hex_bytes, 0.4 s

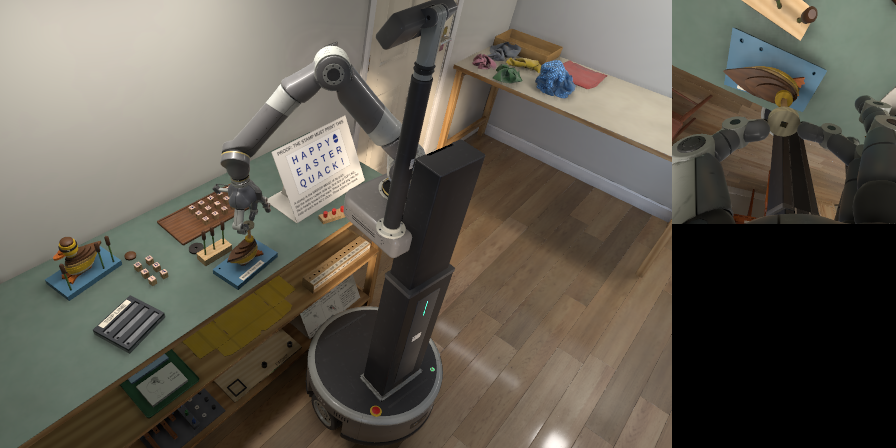R -198 1196 1301, 11 99 -1, 28 -2 96, 31, tips 0 -29 158, 30 95 176, 0 26 160, -30 96 176. Base. Camera 2202, 6 67 74, 100 -8 0

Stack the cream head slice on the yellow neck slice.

80A806872800800800E46800800800800800800800800800800800800800800800
